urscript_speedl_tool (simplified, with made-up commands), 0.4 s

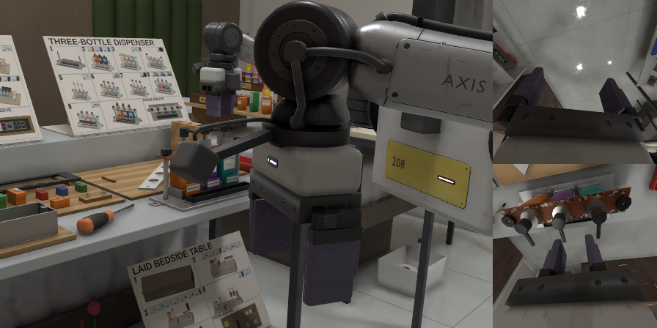R -56 190 1362, 0 100 -1, 66 1 75, 35. L 50 185 444, 0 100 0, -38 0 93, 94. Base. Camera 400, 1 23 97, 100 -4 0

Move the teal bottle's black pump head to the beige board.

right: speedl(in_tool([0.054, 0.091, 0.001, 0.01, 0.01, 0.07]), a=5)
right: rq_move(161)
left: speedl(in_tool([0.000, 0.000, 0.000, 0.00, 0.00, 0.00]), a=5)
left: rq_move(0)
set_base([0.000, 0.000, 0.000])
